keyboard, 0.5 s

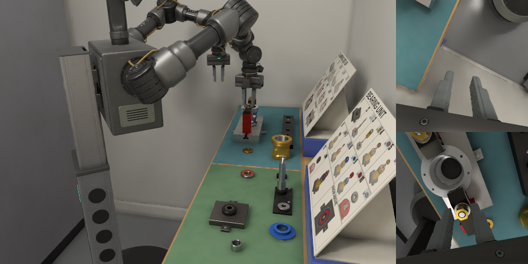R 200 448 1418, -1 100 1, 90 1 -44, 27. L 88 405 1697, 0 100 0, -100 0 -1, 26. Base. Camera 608, -1 37 93, 100 4 0

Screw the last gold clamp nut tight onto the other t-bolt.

R> q58
